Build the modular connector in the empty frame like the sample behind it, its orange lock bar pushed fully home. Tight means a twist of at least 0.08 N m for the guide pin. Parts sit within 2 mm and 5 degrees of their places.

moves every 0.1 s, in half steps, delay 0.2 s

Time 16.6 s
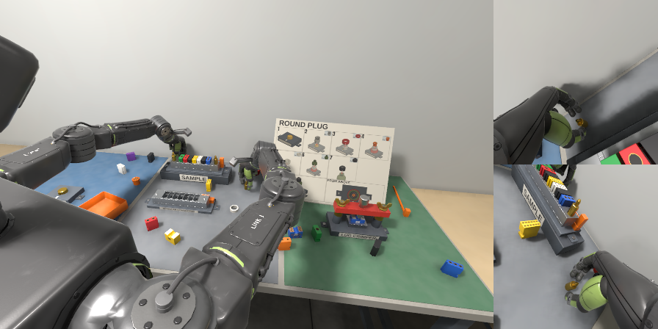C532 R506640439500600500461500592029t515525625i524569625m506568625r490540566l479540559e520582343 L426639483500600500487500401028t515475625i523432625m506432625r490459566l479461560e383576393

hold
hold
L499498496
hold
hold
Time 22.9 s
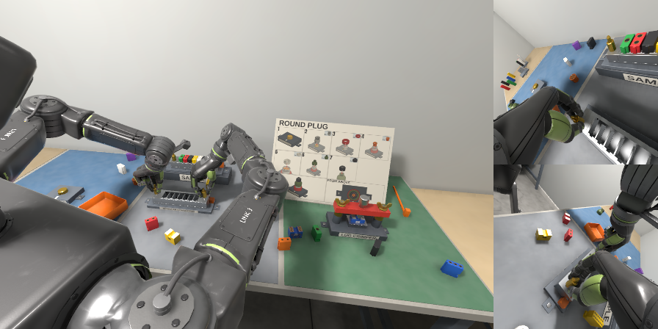C532 R469628409500600500402500478004t515538624i524561626m506551624r490543556l478542551e512579347 L423630413500600500580500440007t516463624i524442625m506440625r490457556l478458550e373555392

R501508496
R501506496
R501504498
hold
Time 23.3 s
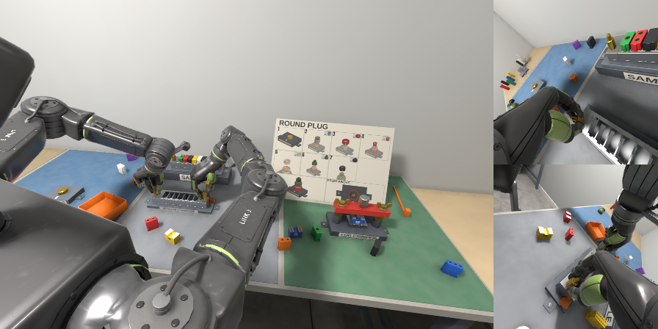C532 R469629409500600500403500478004t515538624i524561626m506551624r490543556l478542551e512580347 L423630413499600500580501440006t515463624i524443625m506440625r490457556l478458550e373556393

hold
R501498498
R501492498
R501490498
R501488498
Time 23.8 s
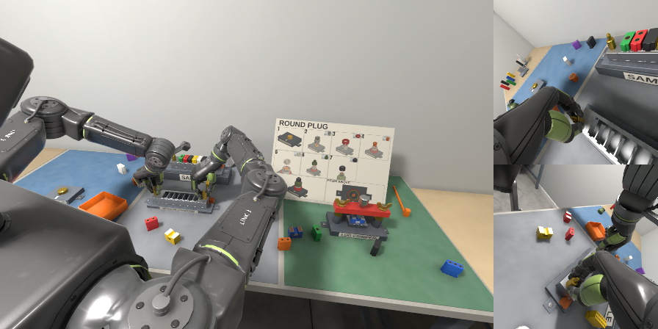C532 R469629409500600500403500478004t515538624i524561626m506551624r490543556l478542551e511579347 L423630413499600500580501440006t515463624i524443625m506440625r490457556l478458550e373556393

hold
hold
hold
R501492496
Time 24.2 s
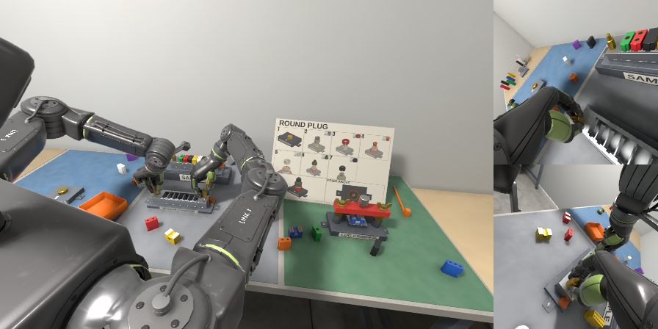C532 R469627409500600500402500478004t515538624i524561626m506551624r490543556l478542551e512579347 L423630413499600500580501440006t515463624i524443625m506440625r490457556l478458550e373556393

R501488496
R501490498
R501494498
hold
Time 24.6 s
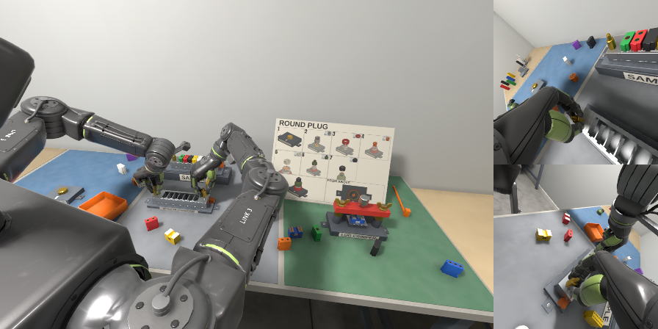C532 R469626409500600500402500478004t515538624i524561626m506551624r490543556l478542551e512578347 L423630413499600500580501440006t515463624i524443625m506440625r490457556l478458550e373556393

hold
R499502498
R499506498
R499508498
R499508498
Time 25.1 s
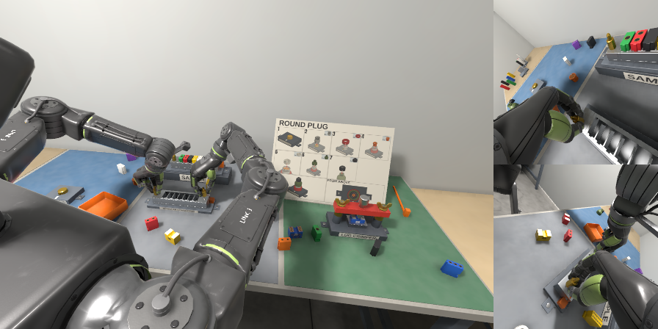C532 R468626409500600500402500478004t515538624i524561626m506551624r490543556l478542551e511579347 L423630413499600500580501440006t515463624i524443625m506440625r490457556l478458550e373556393

R501508498
R501508498
R501508496
R501508496
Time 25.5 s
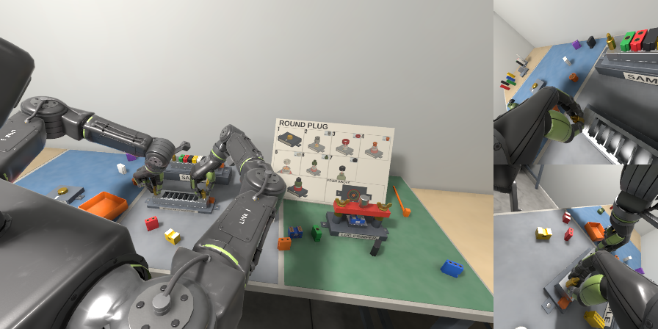C532 R468629410500600500403500478004t515538624i524561626m506551624r490543556l478542551e511580347 L423630413499600500580500440006t515463624i524443625m506440625r490457556l478458550e373556393

Rt505513496i497485495m500502501
Lt500488496m500508496
Ri498487496
hold
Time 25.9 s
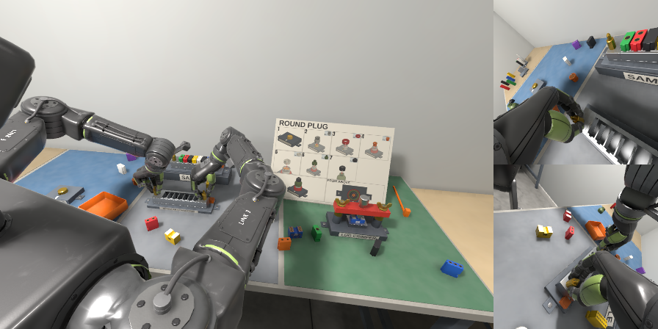C532 R468630410500600500402500478004t514536624i524560626m506552625r490543556l478542551e511580347 L423630413499600500580500440006t515463624i524443625m506440625r490457556l478458550e373556393

Rt504511497i498491497m500500499
Rt501504499i499497499m500499500
Rt500499500i499501500m500501500
Rt500497500i500503500m500503500
Rt501495500i500505500m500506500
Rt501487499i500512499m500518500r500498504l500498504
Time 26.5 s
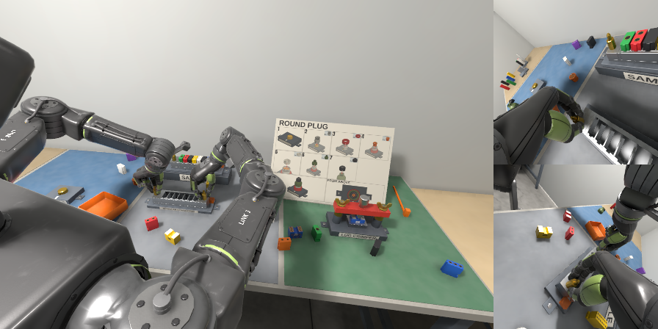C532 R468630409500600500402500478008t514534625i524561626m506553624r490543556l478542551e511580347 L423630413499600500580500440006t515463624i524443625m506440624r490457556l478458550e373556393

Rt501490499i500509499m500519500l500499503
R501498498t500494500i500504500m500512501r500498507l501498506
Rt500499500m500502500r500500504l500500503
Rr500500504l500500503
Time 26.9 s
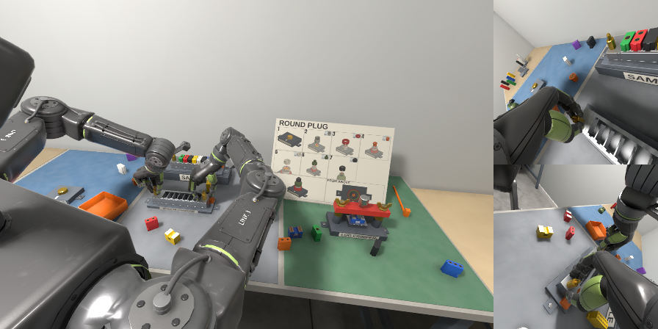C532 R468630409500600500402500478033t515524624i524571625m506572625r490541560l478540554e511580347 L423630413499600500580501440006t515463624i524443625m506440624r490457556l478458550e373556393

Rm500498500r500500502l500500502
Rr500500502
Rr500500502
Rl501500501
Rr500499501
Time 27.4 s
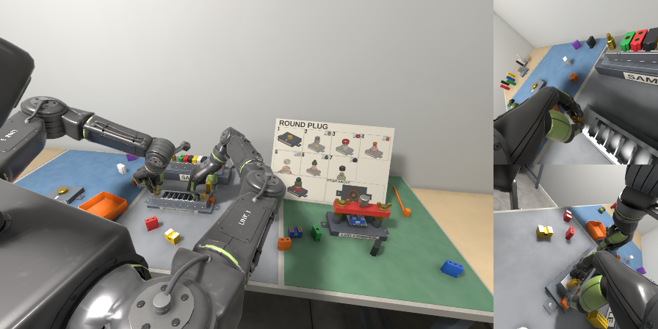C532 R468630409500600500402500478031t515524624i524570626m506570625r490541566l479540559e511580347 L423630413499600500580500440006t515463624i524443625m506440624r490457556l478458550e373556393

hold
R501494496l500499501
R502492493
R501492491
R502494493
R501496496499498502500
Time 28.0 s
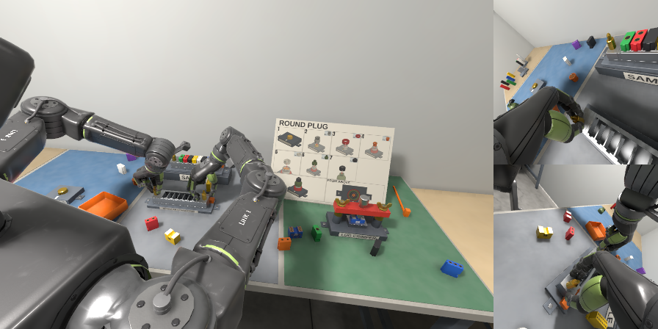C532 R468629409500600500402500478031t515524624i524570626m506570625r490540566l479539560e512580347 L423630413499600500580500440006t515463624i524443625m506440624r490457556l478458550e373556393

R501496496 Lt502488496i498506498m500508497
R501498496500500500500
hold
R501498498
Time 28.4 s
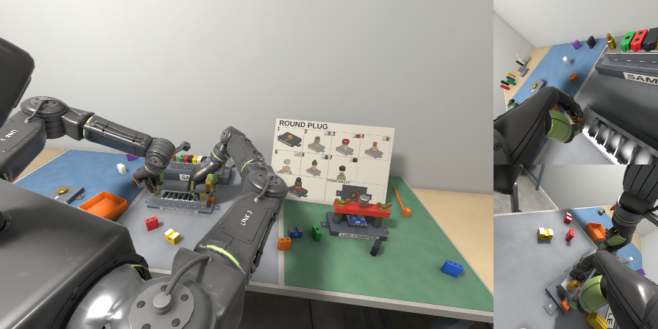C532 R468629408499600500403499477031t515524624i524570626m506570625r490540566l478539560e512580347 L423630413499600500580500440006t515463624i524443625m507440624r490457556l478458550e373556393

Rt500504500i500493499m500495500
hold
Rt500504500i500494500m500495500
Rt500504500i500496500m500495500
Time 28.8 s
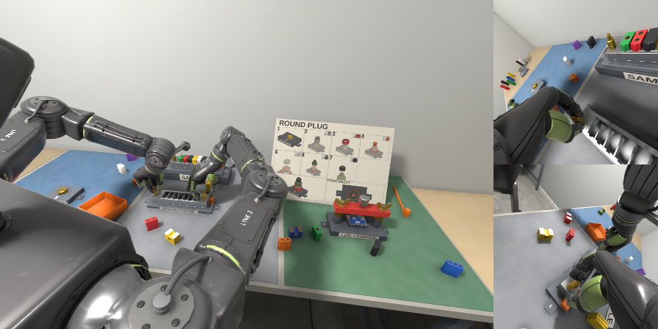C532 R468629408500600500403500477023t515527624i524564625m506565625r490540566l478539560e512580347 L423630413499600500580501440007t515463624i524443625m507440624r490457556l478458550e373556393

Ri500496500m500495500
Rt500503500i500495500m500495500
Rt500504500i500495500m500495500
Ri500495500m500495500
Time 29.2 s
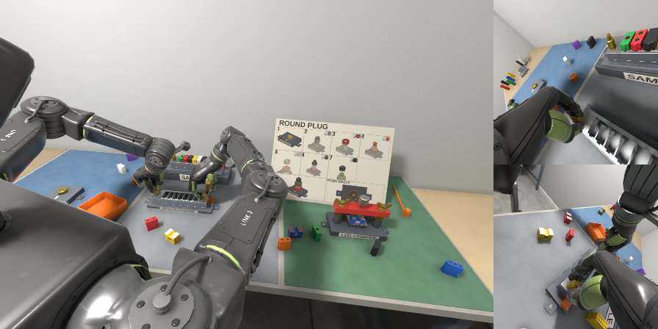C532 R468629408500600500403500477015t515530624i524559625m506560625r490540566l478539560e512580347 L423630413499600500580501440007t515463624i524443625m507440624r490457556l478458550e373556393

Rt500504500m500499500
Rt501500500i499499500m500499500
Rt501505498i499497498m500497498r500500499l500500499
Rt501510497i498495498m500494497r500500497l501500497
R501498498500506500500 L504500499500506500500
R501498498500540500500t500508498r500500497l501501497 L504500499500540500500
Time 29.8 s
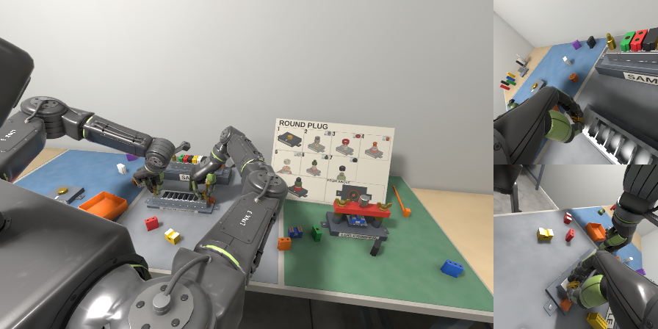C532 R468629408500600500403500477009t515534624i524556625m506558625r490540565l479539559e512580347 L423630413499600500580500440007t515463624i524443625m507440624r490457556l478458550e373556393

R504498499502576499500r500500497l501501497e583504458 L503500497499576498500e446486489
R503498497502592499500t500509497i499495498 L503500497499592498500
R504498499500590500500t501510497i499494498m499494498r500500497l500500498 L504500499500590500500e431490481
R502498499501586502500t501511496i499493497m499493497r500500497l500500498 L504500499502586499500
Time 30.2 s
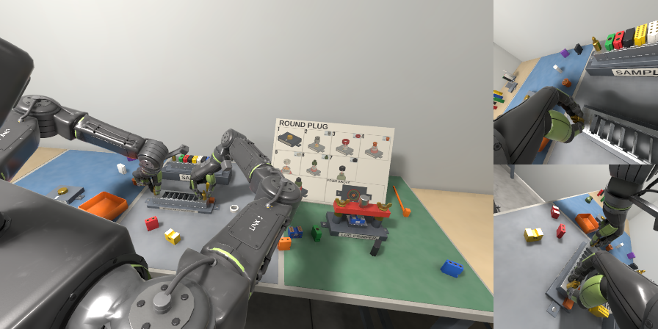C532 R468629408501600500401500515008t515534624i524557626m507558625r490540561l479540555e526581340 L423630413500600500552500415007t515463624i524443625m507440624r490457556l478458550e363554390

R502498499501580502500t502512497m499492497l500500498 L506500498502582499500
R504496499501576502500t501512496r500501498l500501498 L506500498500578500500i499504499e431504473
R504496499500576500500i498494498m500493497e509478495 L506500498500576500500
R504496499500576500500r500501499l500501499 L507500496500576500500
